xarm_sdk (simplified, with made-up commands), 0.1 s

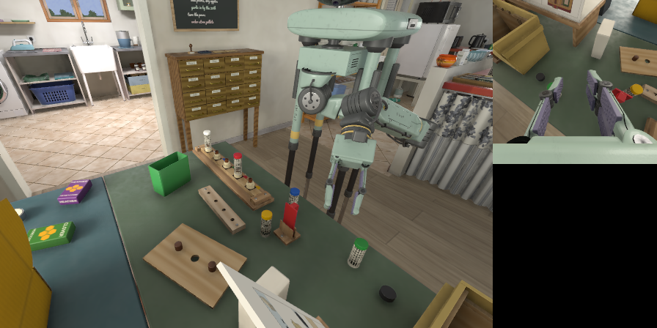R 664 331 143, 71 29 -65, 37 -93 0, 42. Camera 1077 440 472, -61 -58 -53, -70 72 1
arm.set_servo_cartesian([663.6, 330.6, 142.8, -179.9, -49.8, 21.9])
arm.set_gripper_position(295)

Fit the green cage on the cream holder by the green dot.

arm.set_servo_cartesian([665.8, 376.4, 130.6, -179.9, -49.7, 27.9])
